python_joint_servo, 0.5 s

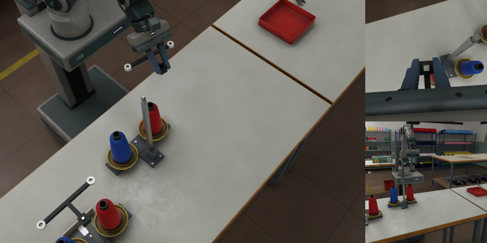R joints -23 8 -28 107 0 32 -172, 603 -43 386, 55 -11 -83, -19 -98 0, 21. Torso joints 536. Base. Camera 1122 -524 1264, -35 38 -86, 73 68 0
arm.servo_j([-0.393, 0.142, -0.485, 1.861, -0.006, 0.565, -3.010])
arm.gripper.move(0.021)
torso.move(0.536)
base.move(0.000, 0.000, 0.000)

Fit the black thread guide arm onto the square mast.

arm.servo_j([0.296, 0.128, 0.211, 1.844, -0.109, 0.582, -3.011])
arm.gripper.move(0.000)
